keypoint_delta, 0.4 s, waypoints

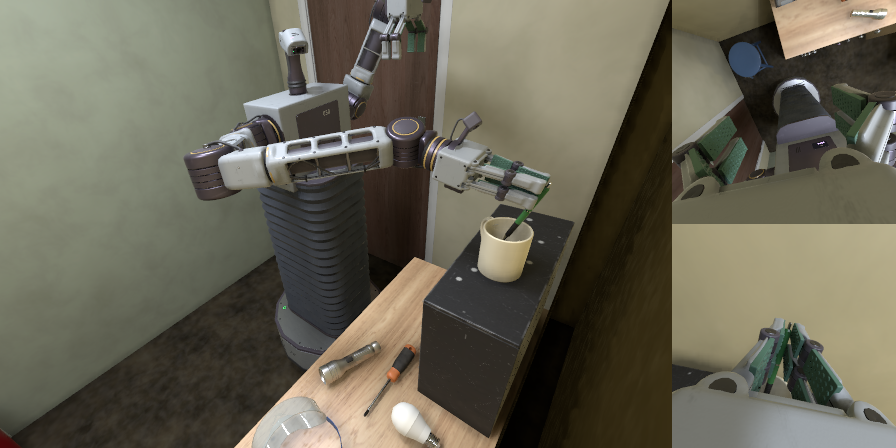R 283 264 455, 74 18 -65, -66 1 -75, 11. L 170 112 947, 0 100 0, -65 0 -76, 112. Camera 1563, -6 55 83, 99 10 0

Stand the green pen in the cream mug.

R493544505492500493506500509 L500500500
